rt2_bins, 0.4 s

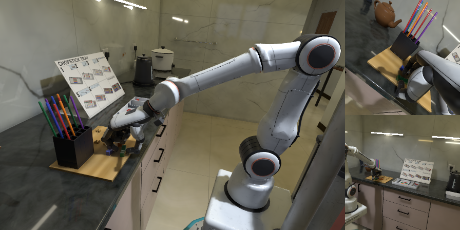R 526 148 866, 10 3 -99, 94 32 10, 11, tips 24 44 155, 25 90 156, 9 61 105, -14 57 93, -30 55 84. Base. Camera 162 647 1309, 31 -85 -42, -92 -37 9

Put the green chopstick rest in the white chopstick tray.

0 128 128 128 128 128 128 249 128 133 128 129 123 128 128 128 128 128 128 128 128 128 128 128 128 128
